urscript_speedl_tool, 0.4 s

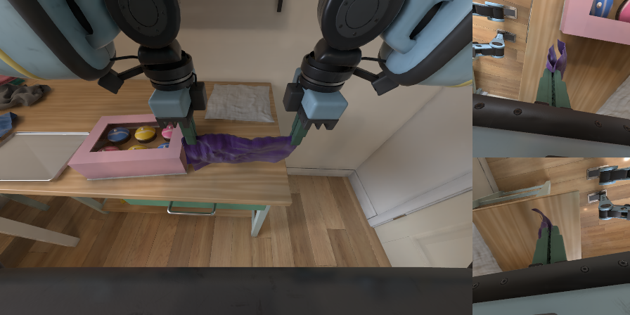R 128 241 242, -1 100 1, 0 1 -100, 2. L -96 241 244, 1 100 0, -1 0 100, 2. Base. Head 0 52. Camera 402, 0 79 62, 100 0 0

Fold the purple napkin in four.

speedl(in_tool([0.000, 0.000, 0.000, 0.00, 0.00, 0.00]), a=5) # right
rq_move(255) # right
speedl(in_tool([0.000, 0.000, 0.000, 0.00, 0.00, 0.00]), a=5) # left
rq_move(252) # left
set_base([0.000, 0.000, 0.000])
set_head([0.00, 0.00])
